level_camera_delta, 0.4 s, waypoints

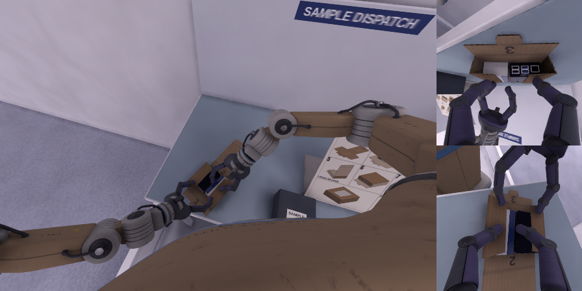R -2 588 213, -56 79 -26, -72 -31 62, 22, tips 0 -19 146, 0 20 147. L -60 594 187, 57 59 57, -73 6 68, 75, tips 0 50 146, 0 -41 147. Base. Head -18 57. Camera 644, 0 84 54, 100 0 0

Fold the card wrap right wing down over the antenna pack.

R507486509510490506532t500480500i500513500 L499504500504496504495t500496500i500500500 B500500500 E501500
